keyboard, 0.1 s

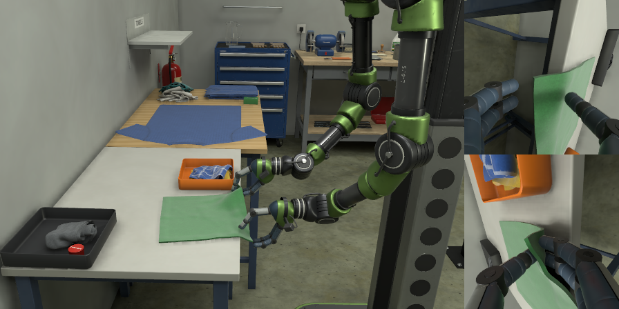R 22 648 1311, -76 65 1, 65 76 -1, 0, tips 0 -7 146, 12 5 147, -12 6 148. L 63 692 1103, -81 58 -9, -57 -82 -6, 57, tips 0 38 146, 12 -36 147, -12 -36 147. Base. Camera 686, 0 37 93, 100 -1 0

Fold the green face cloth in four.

L> a3 s1 x1
